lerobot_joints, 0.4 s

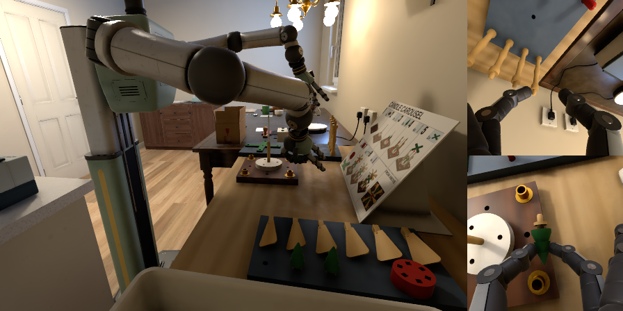R joints 72 40 -89 92 -46 4 158, 585 -50 70, 14 60 -79, 95 -32 -7, 13, tips 0 -19 145, 23 90 139, 0 11 147, -23 92 138. L joints 106 35 -104 78 -74 -6 57, 716 274 241, 39 10 -92, -25 97 0, 34, tips 0 27 145, 23 -103 129, 0 -25 147, -23 -103 129. Torso joints 746. Base. Camera 389 -868 371, -4 95 -32, 100 3 -5
{"right_j1.pos": 72.2, "right_j2.pos": 40.1, "right_j3.pos": -88.9, "right_j4.pos": 92.1, "right_j5.pos": -46.1, "right_j6.pos": 4.2, "right_j7.pos": 157.6, "right_grip.pos": 10, "right_thumb_x.pos": 0.0, "right_thumb_y.pos": -19.2, "right_thumb_z.pos": 145.2, "right_index_x.pos": 23.0, "right_index_y.pos": 90.4, "right_index_z.pos": 138.8, "right_middle_x.pos": 0.0, "right_middle_y.pos": 11.2, "right_middle_z.pos": 146.9, "right_ring_x.pos": -23.0, "right_ring_y.pos": 91.7, "right_ring_z.pos": 138.1, "left_j1.pos": 105.6, "left_j2.pos": 35.0, "left_j3.pos": -104.3, "left_j4.pos": 77.9, "left_j5.pos": -74.3, "left_j6.pos": -6.4, "left_j7.pos": 57.0, "left_grip.pos": 27, "left_thumb_x.pos": 0.0, "left_thumb_y.pos": 26.9, "left_thumb_z.pos": 145.1, "left_index_x.pos": 23.0, "left_index_y.pos": -102.6, "left_index_z.pos": 129.1, "left_middle_x.pos": 0.0, "left_middle_y.pos": -25.2, "left_middle_z.pos": 146.5, "left_ring_x.pos": -23.0, "left_ring_y.pos": -102.6, "left_ring_z.pos": 129.2, "t1.pos": 745.5, "forward.pos": 0.0, "left.pos": 0.0, "turn_left.pos": 0.0}

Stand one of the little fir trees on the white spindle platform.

{"right_j1.pos": 80.7, "right_j2.pos": 33.7, "right_j3.pos": -93.4, "right_j4.pos": 82.6, "right_j5.pos": -57.9, "right_j6.pos": 16.0, "right_j7.pos": 143.0, "right_grip.pos": 0, "right_thumb_x.pos": 0.0, "right_thumb_y.pos": -15.5, "right_thumb_z.pos": 144.0, "right_index_x.pos": 23.0, "right_index_y.pos": 90.9, "right_index_z.pos": 137.7, "right_middle_x.pos": 0.0, "right_middle_y.pos": 5.2, "right_middle_z.pos": 144.9, "right_ring_x.pos": -23.0, "right_ring_y.pos": 91.2, "right_ring_z.pos": 137.5, "left_j1.pos": 105.6, "left_j2.pos": 35.0, "left_j3.pos": -104.3, "left_j4.pos": 77.8, "left_j5.pos": -74.2, "left_j6.pos": -6.4, "left_j7.pos": 57.0, "left_grip.pos": 28, "left_thumb_x.pos": 0.0, "left_thumb_y.pos": 27.8, "left_thumb_z.pos": 145.0, "left_index_x.pos": 23.0, "left_index_y.pos": -103.0, "left_index_z.pos": 129.3, "left_middle_x.pos": 0.0, "left_middle_y.pos": -25.3, "left_middle_z.pos": 146.4, "left_ring_x.pos": -23.0, "left_ring_y.pos": -103.0, "left_ring_z.pos": 129.3, "t1.pos": 745.5, "forward.pos": 0.0, "left.pos": 0.0, "turn_left.pos": 0.0}
